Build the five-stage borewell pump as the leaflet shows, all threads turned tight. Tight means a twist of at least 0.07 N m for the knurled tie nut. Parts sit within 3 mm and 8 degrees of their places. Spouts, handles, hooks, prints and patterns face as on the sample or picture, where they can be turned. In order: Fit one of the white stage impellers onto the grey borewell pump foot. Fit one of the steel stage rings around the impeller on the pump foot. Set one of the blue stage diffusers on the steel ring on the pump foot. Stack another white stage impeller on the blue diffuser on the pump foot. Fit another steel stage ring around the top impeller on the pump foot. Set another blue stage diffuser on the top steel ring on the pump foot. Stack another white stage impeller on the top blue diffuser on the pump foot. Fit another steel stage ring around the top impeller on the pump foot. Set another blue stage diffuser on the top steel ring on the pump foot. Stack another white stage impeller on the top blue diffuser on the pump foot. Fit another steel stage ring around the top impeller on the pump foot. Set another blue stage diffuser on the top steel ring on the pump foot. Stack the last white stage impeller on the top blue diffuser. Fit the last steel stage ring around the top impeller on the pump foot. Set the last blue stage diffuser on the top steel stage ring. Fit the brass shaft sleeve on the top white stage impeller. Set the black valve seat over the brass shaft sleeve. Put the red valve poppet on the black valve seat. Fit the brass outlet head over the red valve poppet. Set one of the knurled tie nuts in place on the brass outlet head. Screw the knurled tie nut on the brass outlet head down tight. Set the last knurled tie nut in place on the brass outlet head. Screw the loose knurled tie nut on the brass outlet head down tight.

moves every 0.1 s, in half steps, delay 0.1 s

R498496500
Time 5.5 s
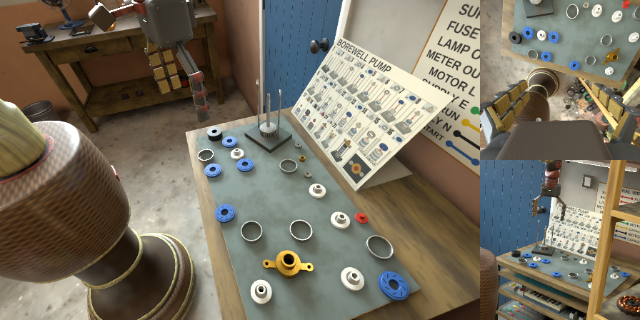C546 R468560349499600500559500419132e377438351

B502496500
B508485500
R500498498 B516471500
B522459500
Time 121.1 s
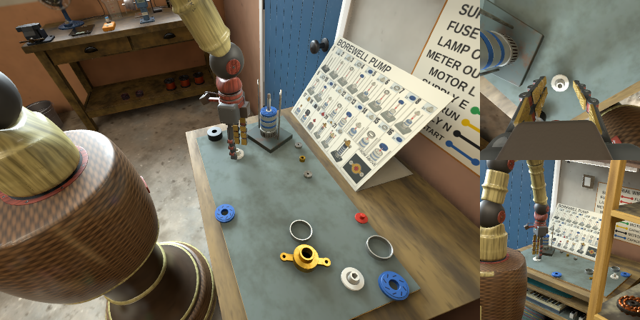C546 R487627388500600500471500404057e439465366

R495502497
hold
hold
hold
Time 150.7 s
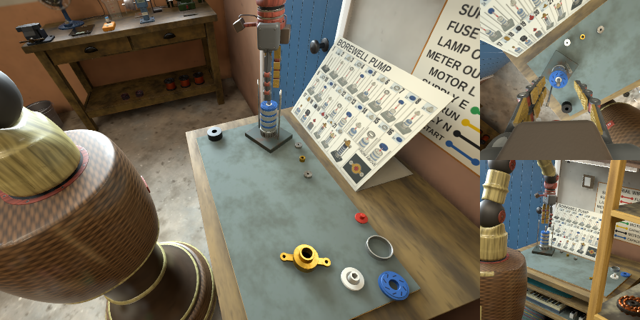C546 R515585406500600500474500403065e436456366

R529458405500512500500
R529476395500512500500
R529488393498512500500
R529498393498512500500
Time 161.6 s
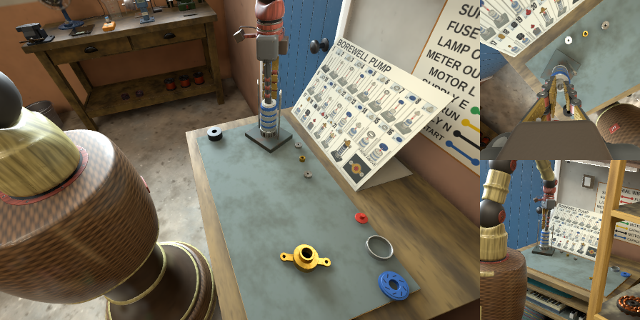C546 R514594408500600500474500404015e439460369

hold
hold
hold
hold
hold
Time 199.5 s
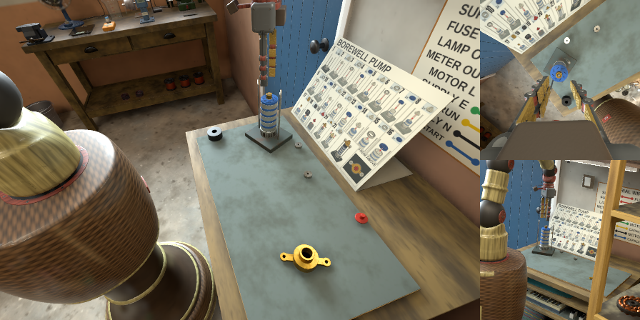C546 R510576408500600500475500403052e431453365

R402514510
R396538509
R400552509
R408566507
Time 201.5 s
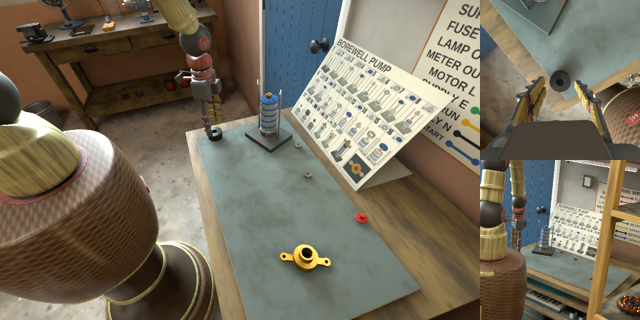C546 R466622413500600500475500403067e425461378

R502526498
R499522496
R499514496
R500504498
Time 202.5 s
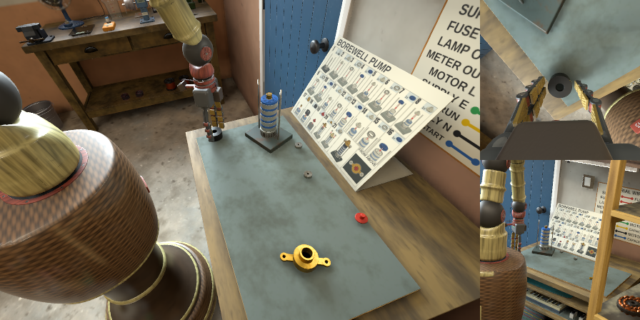C546 R466628413500600500475500403067e429465381

R500498498
hold
hold
hold
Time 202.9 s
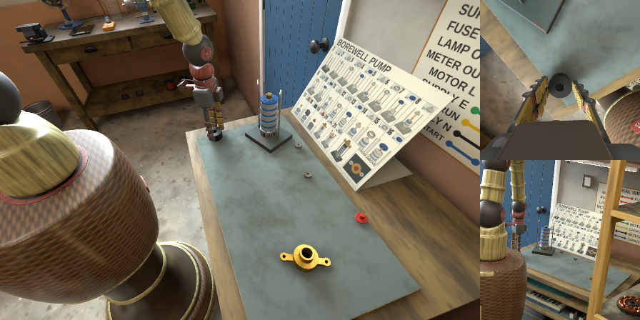C546 R466628413500600500475500403053e429465381

hold
R500490498
R500476498
R504452497
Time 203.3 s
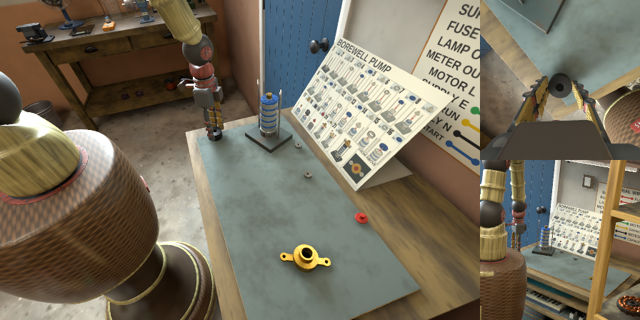C546 R466627413500600500475500403052e429465381

R511428494
R523410493
R537400493
R551398492
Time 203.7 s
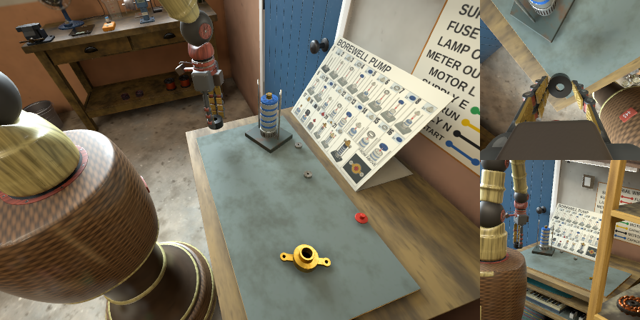C546 R469612412500600500475500403052e423457374

R562400493
R567406490
R569408490
R573412489
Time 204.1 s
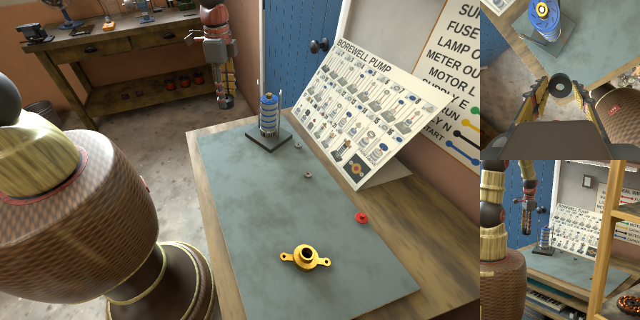C546 R482592411500600500475500403052e420451367

R579416490
R583426490
R585438490
R579462490
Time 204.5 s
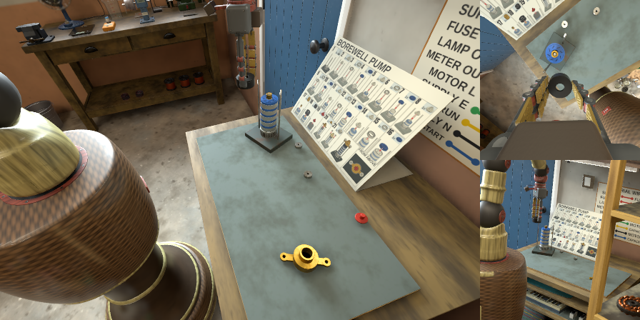C546 R499576410500600500475500403052e423449364

R569490490
R551518492
R531538493
R514542496
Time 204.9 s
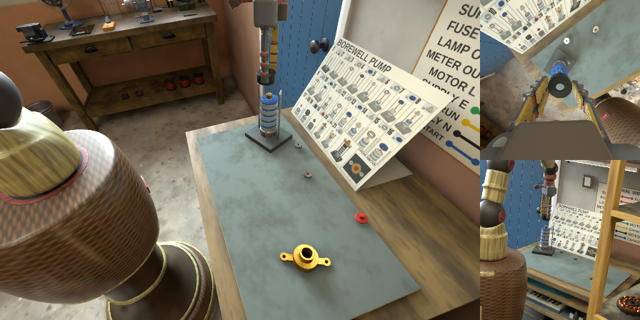C546 R512575408499600500475499403052e431453365

R502534498
R498518498
hold
hold
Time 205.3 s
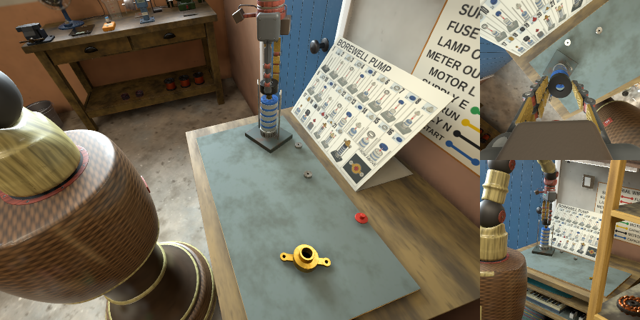C546 R514583408500600500475500403052e435456367

hold
R498506498
R498514498
R498520498
R500522498
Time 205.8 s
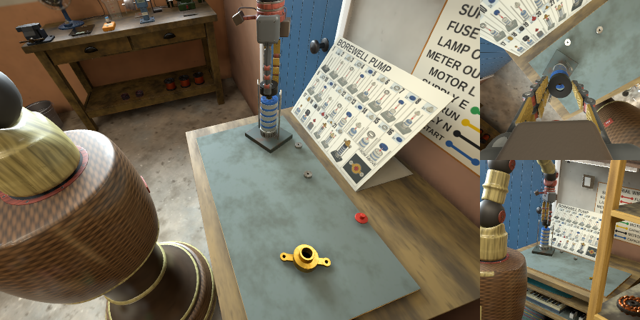C546 R514584408500600500475500403052e436456367

R498520498
R498514498
hold
hold
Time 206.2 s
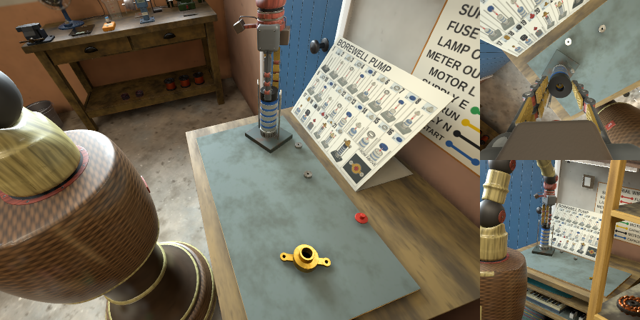C546 R514588408500600500475500403052e437458368

hold
hold
R500498498500500500512
hold
hold
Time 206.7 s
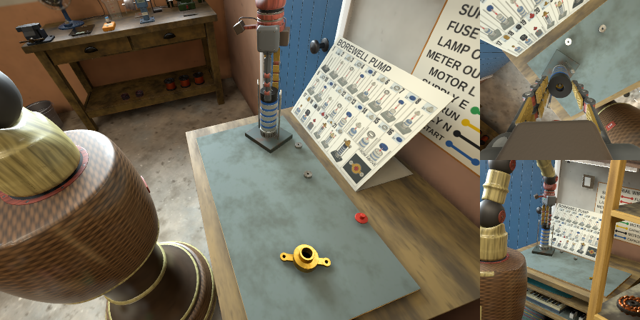C546 R514589408500600500475500403052e437458368

hold
hold
hold
hold
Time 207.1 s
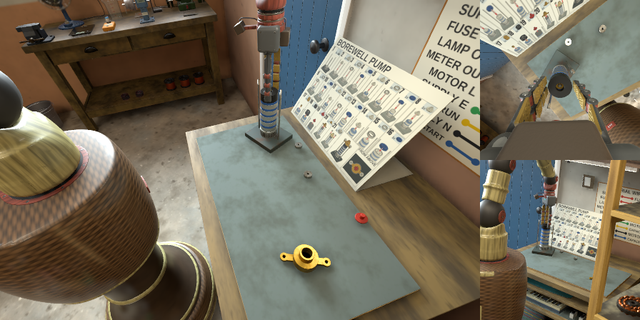C546 R514589408500600500475500403059e437458368

hold
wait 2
R498482498
R499466496502498500500
R504446485502496500500
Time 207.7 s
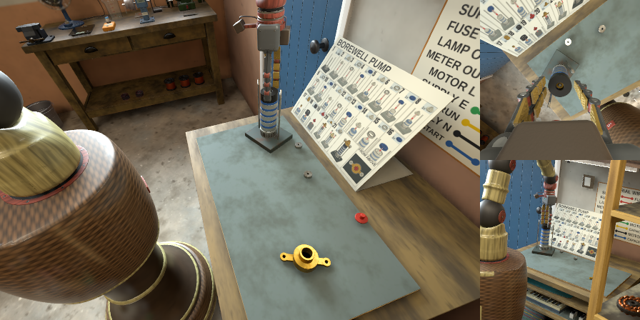C546 R514587408500600500475500403064e437458368

R512438470500494500500
R529440447500492500500
R542458427500492500500
R551482410498492500500
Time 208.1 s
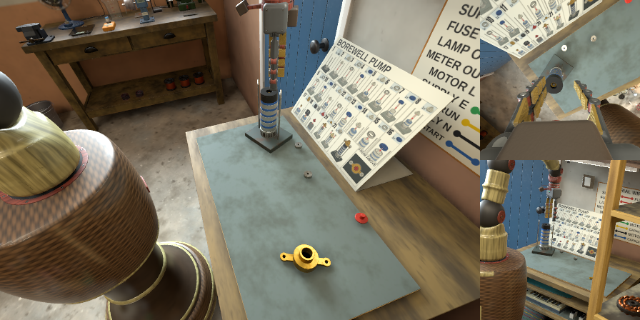C546 R519576400500600501480501402064e434454363

R557500405498490500500
R557514405498488500500
R555522405500488500500
R553528407500488498500
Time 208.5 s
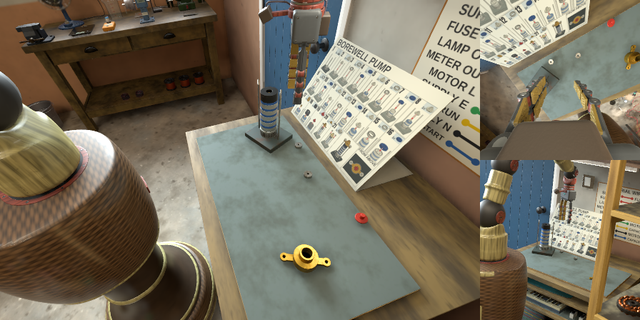C546 R531577381499600500488500401064e440456356

R551532408498488498500
R549538410498488498500
R550542412498490498500
R550546414500490498500
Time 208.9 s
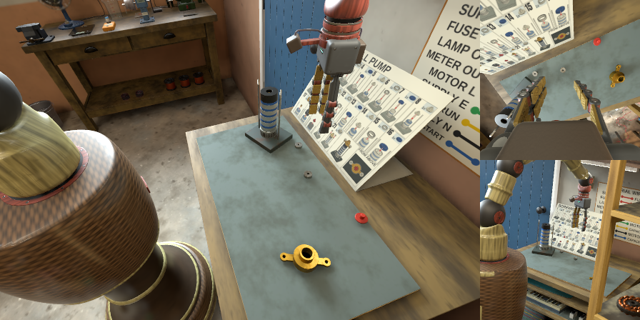C546 R542585362499600501496501400064e450462349

R548548416500488498500
R547552418498488498500
R547554420497488496500
R545558423497490496500
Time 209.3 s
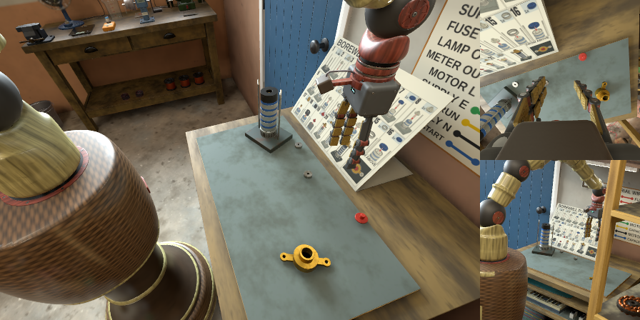C546 R553596344499600500505501400064e461472341

R544562425500490498500
R537566434500490498500
R532568445500492498500
R519562465498494498500
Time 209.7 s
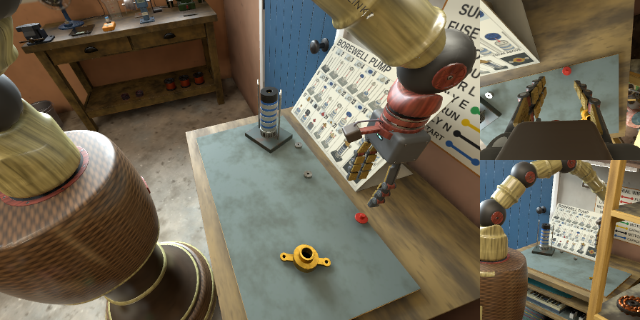C546 R562610328499600501512501401064e470484333

R510552482498496498500
R501536496
R498524500
R498510502
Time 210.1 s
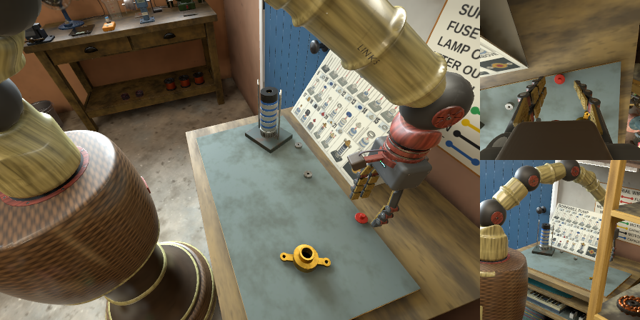C546 R564621324499600500514500401064e476493331

R496502503500500498500
hold
hold
R498494500
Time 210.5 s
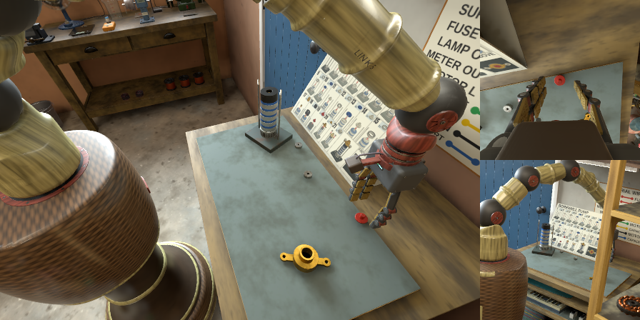C546 R564622325500600500514500401064e476494331

hold
hold
R496494503
hold
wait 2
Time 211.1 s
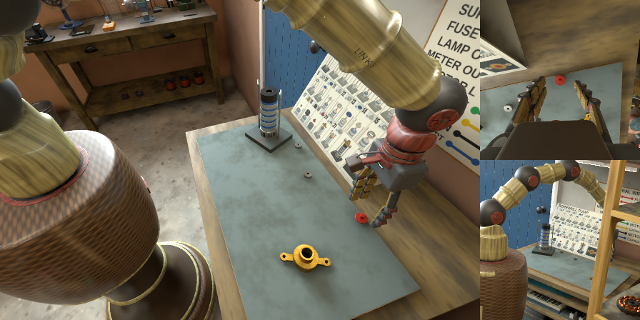C546 R564622325500600500514500401064e476494331

R498510500500500500460
R498524502
R496530503
R498524502
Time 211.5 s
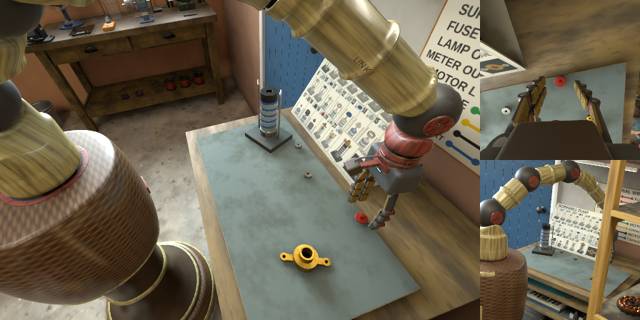C546 R564626325500600500514500401063e477496331

R498510500
hold
hold
hold
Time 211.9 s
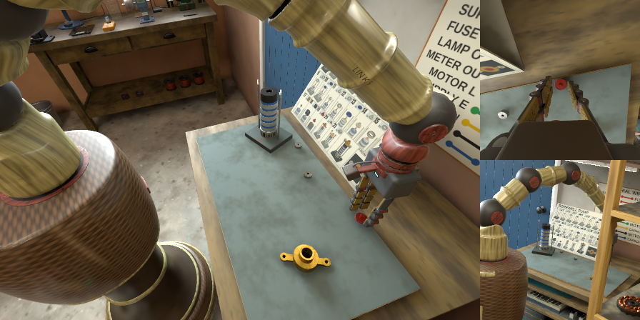C546 R565628325500600500514500401035e478498331

R496498501
hold
hold
hold
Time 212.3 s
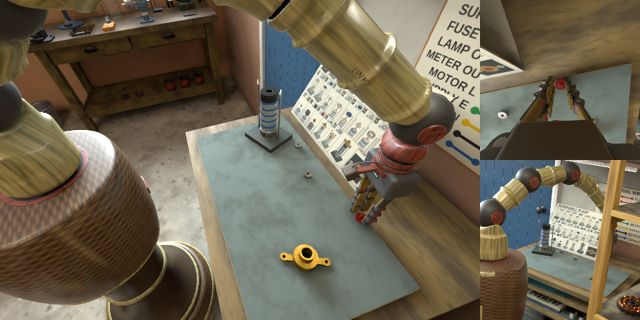C546 R564629325500600500514500401024e478498331

hold
hold
hold
hold
hold
R496496501500500500483
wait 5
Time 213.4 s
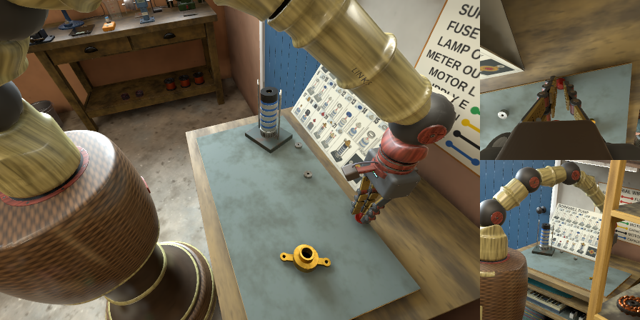C546 R564629325500600500514500401011e478498331

hold
hold
R498490500
R498476500
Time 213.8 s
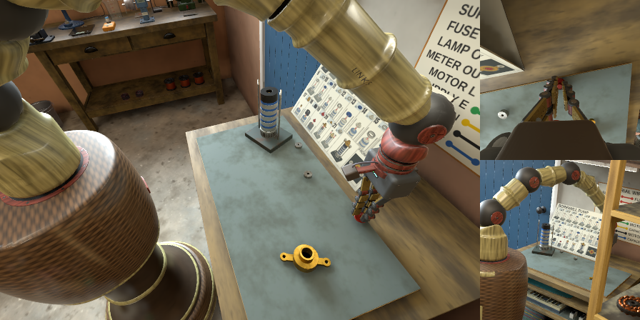C546 R564629325500600500514500401009e478498331

R495454505500502498500
R490430512500504500500
R479412525500506500500
R472406541500508500500
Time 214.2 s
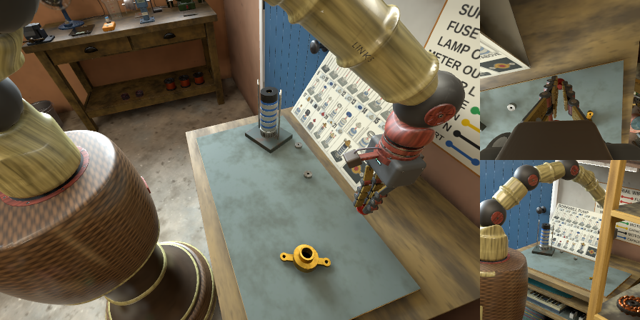C546 R563618327500600500512500401009e475492332

R464410556500510500500
R457418565500510502500
R452426572500510502500
R450430576500512502500
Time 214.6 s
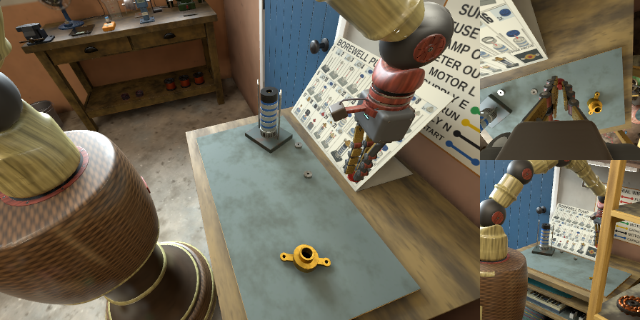C546 R556601339501600500506500400009e466478337

R449436580500512502500
R447440582502512502500
R446446587502512502500
R444450587500512502500
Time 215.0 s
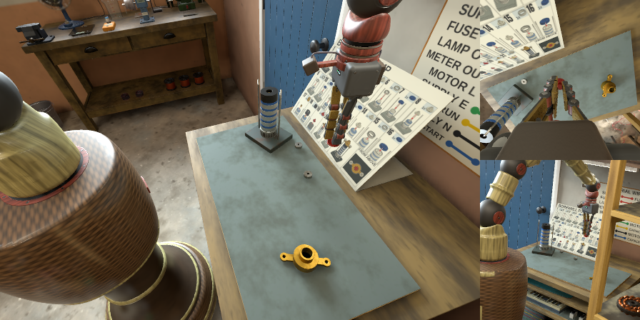C546 R547590353501600500498500400009e455467345

R444454589500512502500
R444458589502512500500
R443462591502510500500
R441466592500510502500
